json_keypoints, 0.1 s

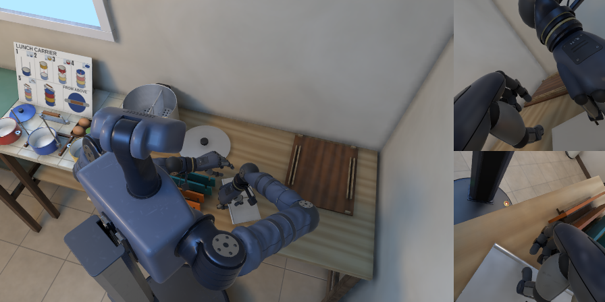R 379 21 47, 18 -10 -98, -83 52 -21, 12, tips 18 28 106, 17 66 107, 7 43 74, -10 40 66, -21 39 60. L 449 125 122, 55 -36 -75, -63 40 -66, 27, tips 15 -18 124, 15 -76 126, 6 -43 74, -10 -40 66, -22 -39 59. Base. Camera -120 -427 1325, 43 41 -80, 71 -71 1
{"right": {"points": [357.6, 32.8, 164.2, 392.2, 12.2, 50.0, 365.8, 28.9, 43.4], "thumb": [17.6, 27.5, 106.2], "index": [17.4, 65.9, 107.4], "middle": [6.6, 43.0, 73.7], "ring": [-9.9, 40.0, 66.0], "little": [-21.4, 39.1, 59.6]}, "left": {"points": [382.6, 168.7, 212.3, 434.0, 134.4, 106.8, 463.8, 115.7, 137.9], "thumb": [14.9, -17.7, 124.1], "index": [15.2, -76.0, 125.6], "middle": [6.5, -43.3, 74.0], "ring": [-9.7, -40.2, 65.6], "little": [-21.6, -38.8, 59.2]}, "base": [0.0, 0.0, 0.000]}

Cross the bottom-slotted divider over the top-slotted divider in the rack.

{"right": {"points": [357.0, 32.9, 140.6, 391.4, 11.6, 26.5, 365.0, 28.4, 19.9], "thumb": [17.2, 27.5, 106.9], "index": [17.6, 66.0, 107.5], "middle": [6.6, 43.2, 73.4], "ring": [-10.0, 40.0, 65.7], "little": [-20.9, 39.2, 59.5]}, "left": {"points": [382.8, 168.7, 212.3, 434.1, 134.5, 106.8, 464.0, 115.7, 137.8], "thumb": [15.0, -17.7, 124.1], "middle": [6.4, -43.8, 73.2], "ring": [-9.7, -40.2, 65.4], "little": [-21.4, -38.8, 59.2]}, "base": [0.0, 0.0, 0.001]}
